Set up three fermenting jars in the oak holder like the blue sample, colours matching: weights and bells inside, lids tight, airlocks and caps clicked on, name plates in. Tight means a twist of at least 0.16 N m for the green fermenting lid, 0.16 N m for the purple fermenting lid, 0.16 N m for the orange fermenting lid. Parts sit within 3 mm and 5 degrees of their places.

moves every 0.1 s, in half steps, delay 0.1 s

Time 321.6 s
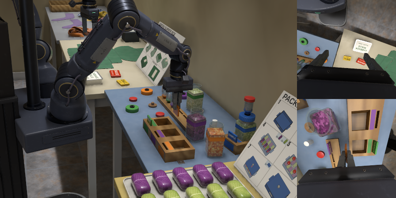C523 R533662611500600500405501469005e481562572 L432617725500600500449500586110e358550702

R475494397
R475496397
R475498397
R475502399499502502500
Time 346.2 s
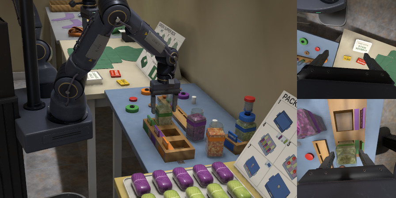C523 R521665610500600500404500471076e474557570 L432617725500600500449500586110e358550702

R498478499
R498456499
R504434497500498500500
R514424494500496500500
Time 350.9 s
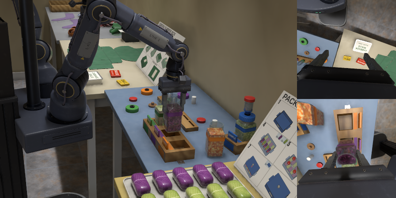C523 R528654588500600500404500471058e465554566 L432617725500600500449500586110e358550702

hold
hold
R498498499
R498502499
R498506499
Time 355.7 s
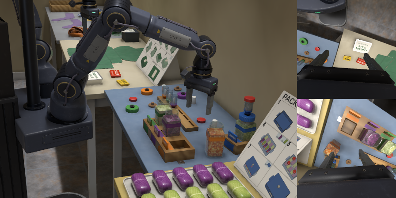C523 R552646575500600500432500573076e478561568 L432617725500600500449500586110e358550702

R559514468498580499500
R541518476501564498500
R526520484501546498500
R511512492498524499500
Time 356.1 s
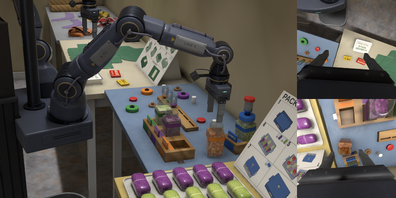C523 R564649568500600500482500598076e489569570 L432617725500600500449500586110e358550702

hold
R497498501
hold
R498500499
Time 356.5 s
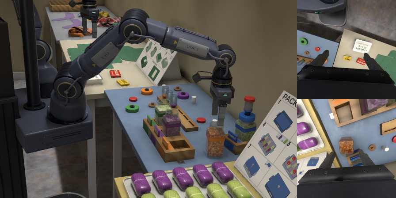C523 R566651567500600500492500600076e491570570 L432617725500600500449500586110e358550702

R497508501
R496520500
R496530500
R498536499
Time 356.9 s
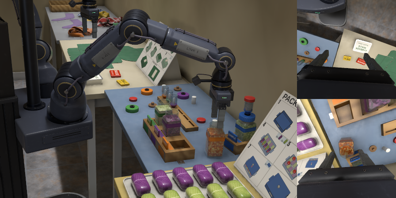C523 R566655567500600499492500600076e491571570 L432617725500600500449500586110e358550702

R498544499
R498546499
R498538499
R497526501
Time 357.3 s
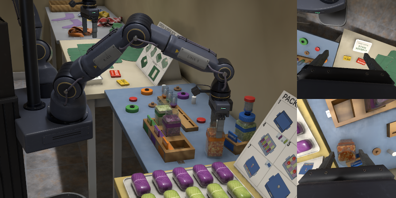C523 R566664567500600500492500600076e494574570 L432617725500600500449500586110e358550702

R497514501
hold
hold
R497496501500500500471
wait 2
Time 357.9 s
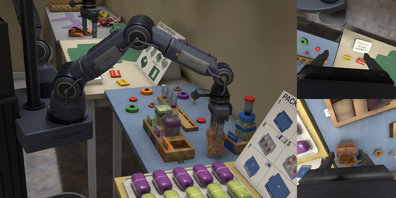C523 R566667567500600500492500600076e495575570 L432617725500600500449500586110e358550702

hold
hold
hold
hold
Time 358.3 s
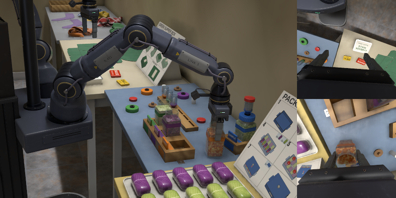C523 R566667567500600499492501600058e495575570 L432617725500600500449500586110e358550702

hold
R496474498501498498500
R489450499501496498500
R467428499501490498500
R440424498500486500500
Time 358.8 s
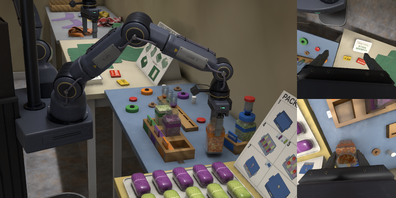C523 R564661567500600500490500599058e493573569 L433617725499600500449500586110e358550702

R418438494500484500500
R400460493500484500500
R398486492500486500500
R406504494499486502500
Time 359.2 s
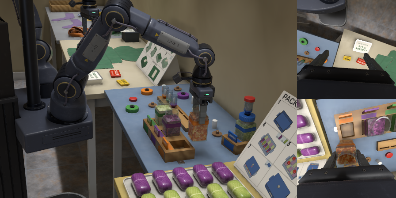C523 R546651566501600500478500598058e477560568 L432617725499600500449500586110e358550702

R435514496499490502500
R461518498502492501500
R483510498
hold
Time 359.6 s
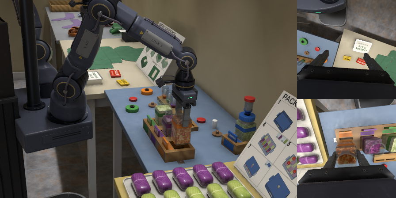C523 R534654565500600501471500596058e467555567 L432617725500600500449500586110e358550702

hold
R497496501
hold
R497498501
R498502499
R498506499
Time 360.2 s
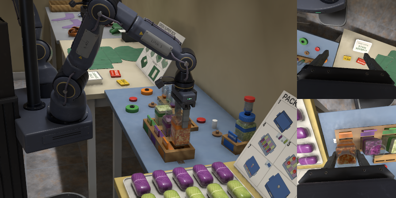C523 R534655565500600501471500596058e467555566 L432617725500600500449500586110e358550702

R498506499
R497506501
R497506501
R497508501
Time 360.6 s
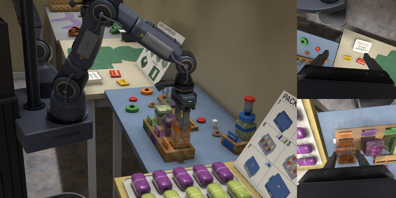C523 R534657565500600501471500596058e468555566 L432617725500600500449500586110e358550702

R498508499
R498506499
R498506499
R496506500
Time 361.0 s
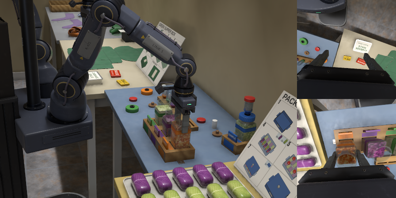C523 R534660565500600501471499596058e469556566 L432617725500600500449500586110e358550702

R496506500
R498506499498500499500
R498506499e506506492
R497506501
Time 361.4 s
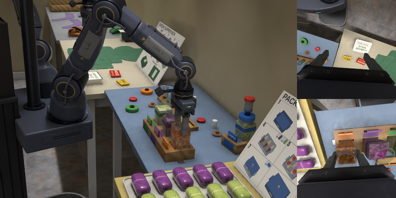C523 R534662565500600500471500596058e471557566 L432617725500600500449500586110e358550702

R497508501
R497508501
R498506499
R496502498
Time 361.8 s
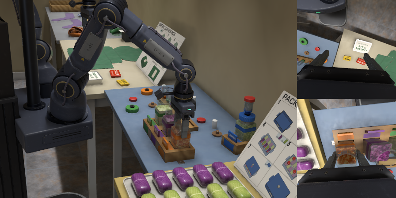C523 R534665565500600500471500596058e472558565 L432617725500600500449500586110e358550702

hold
hold
R498496499
hold
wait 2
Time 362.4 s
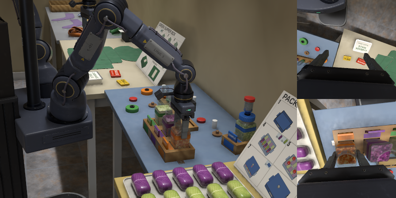C523 R534665565500600500471500596058e472558565 L432617725500600500449500586110e358550702

R497498501500500500518
hold
hold
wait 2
R498498499
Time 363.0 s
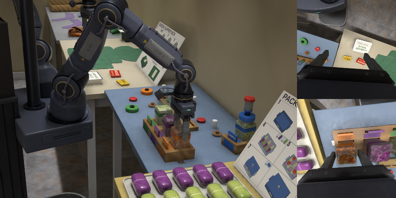C523 R534665565500600500471500596075e472558565 L432617725500600500449500586110e358550702

hold
hold
R497466501
R497434501
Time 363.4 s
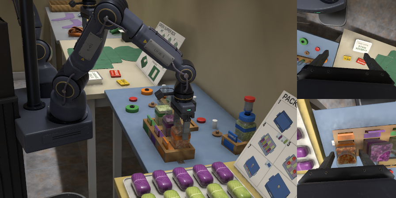C523 R534664565500600500471500596076e472558565 L432617725500600500449500586110e358550702

R497416501
R498416499
R498414499
R497416501
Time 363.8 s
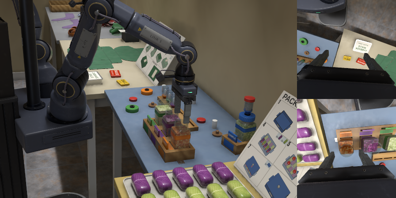C523 R534647565500600500471500596076e465554566 L432617725500600500449500586110e358550702

R497420501
R498424499
R498452499
hold
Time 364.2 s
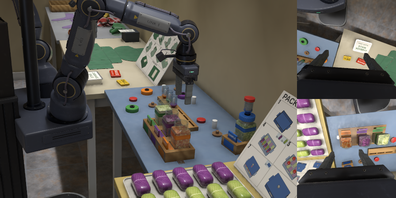C523 R534630565500600500471500596076e458551567 L432617725500600500449500586110e358550702

hold
R498500499
hold
B500498494
B500494484
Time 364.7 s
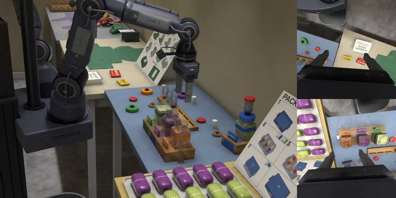C523 R534630565500600500471500596076e458551567 L432617725500600500449500586110e358550702

B500490472
B499486461
B499483451
B499480444
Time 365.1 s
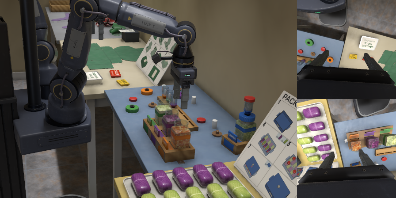C523 R529630547500600500481500598076e455551559 L444617717500600500458500591110e366550701

B498477436
B498475429
B498474425
B498473423
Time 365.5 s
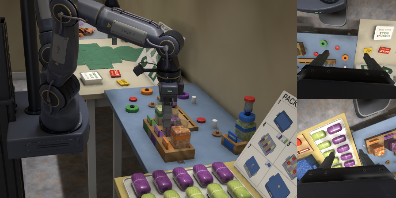C523 R515630513500600500500500600076e445551540 L464617696500600500477500597110e384550697

B498473422
B498473422
B497474425
B498475431
